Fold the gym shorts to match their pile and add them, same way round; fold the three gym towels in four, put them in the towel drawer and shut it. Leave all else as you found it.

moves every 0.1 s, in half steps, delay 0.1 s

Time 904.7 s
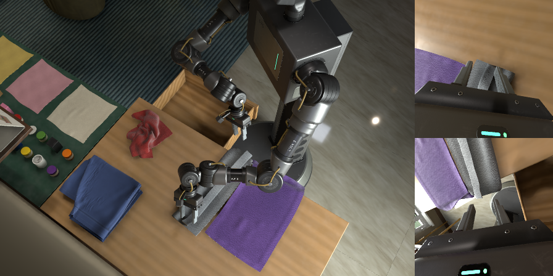C563 R523894455513592464434535566040e468829520 L469900363502582443417533544050e545852392

R445494516 L480522511493490482500
R444494515 L480524511495492481500
R445496516 L483524510495492482500
R451496514 L484524511496492485500
R460496511 L488520508497494488500
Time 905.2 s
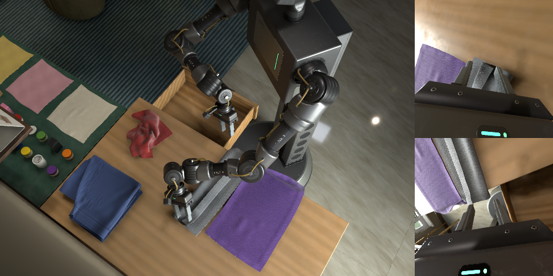C563 R510893459513592464434535566043e461826531 L465906365519577439420548536050e528846402

R471498507 L491514505497496492500
R485500504 L497508503
hold
L503500499500500500500
hold
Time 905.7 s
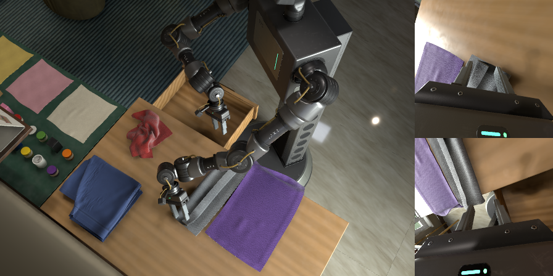C563 R505892460513592464434535567043e459825534 L463908366524575438421552533050e523844406

R500500500 L500500500
hold
hold
L501504498
L503508497
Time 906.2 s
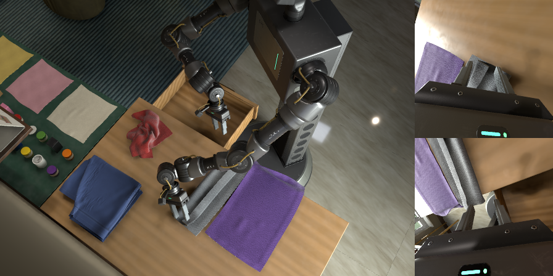C563 R505892460513592464434535567043e459825534 L463909366524575438421552533050e523844407

L506510496
L507512494
L508512492
L510512491
L512512492
